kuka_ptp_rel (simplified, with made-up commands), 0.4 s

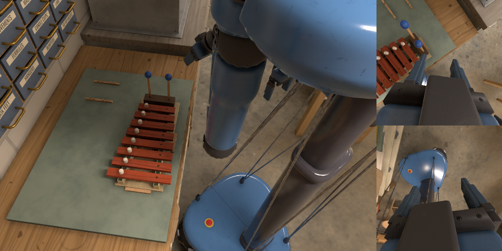R joints 4 -40 142 0 -102 1, 195 -223 127, 0 0 -100, -7 -100 0, 94. L joints -40 -4 142 -23 -108 27, 402 54 290, 59 0 -81, 0 -100 0, 55. Torso joints 770. Base. Camera -204 589 930, 46 -40 -79, -61 -79 4

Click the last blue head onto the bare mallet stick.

END
